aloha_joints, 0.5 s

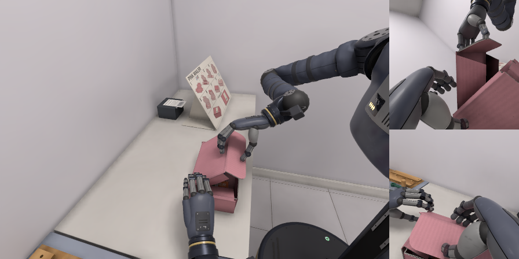R joints 59 30 -85 134 7 -84 103, 435 26 165, 25 42 -87, 96 0 28, 48, tips 15 15 124, 21 78 125, 4 78 126, -13 79 122, -27 81 109. L joints 8 21 -4 84 122 -67 -104, 514 132 93, 43 -79 -43, -3 47 -88, 64, tips 15 -7 125, 21 -86 126, 4 -86 125, -12 -87 121, -26 -83 111. Torso joints 684. Base. Camera 413 461 543, 25 -79 -56, -96 -28 -4
[0.137, 0.366, -0.067, 1.469, 2.138, -1.177, -1.809, 0.67, 0.015, -0.007, 0.125, 0.021, -0.086, 0.126, 0.004, -0.086, 0.125, -0.012, -0.087, 0.121, -0.026, -0.083, 0.111, 1.033, 0.529, -1.489, 2.339, 0.115, -1.472, 1.800, 0.50, 0.015, 0.015, 0.124, 0.021, 0.078, 0.125, 0.004, 0.078, 0.126, -0.013, 0.079, 0.122, -0.027, 0.081, 0.109, 0.684, 0.000, 0.000, 0.000]

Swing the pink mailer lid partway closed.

[0.156, 0.347, -0.067, 1.422, 2.165, -1.219, -1.827, 0.67, 0.015, -0.007, 0.125, 0.021, -0.086, 0.126, 0.004, -0.086, 0.125, -0.012, -0.087, 0.121, -0.027, -0.087, 0.110, 1.040, 0.529, -1.479, 2.341, 0.130, -1.474, 1.795, 0.24, 0.015, 0.030, 0.124, 0.021, 0.064, 0.126, 0.004, 0.071, 0.125, -0.013, 0.078, 0.122, -0.027, 0.067, 0.109, 0.684, 0.000, 0.000, 0.000]
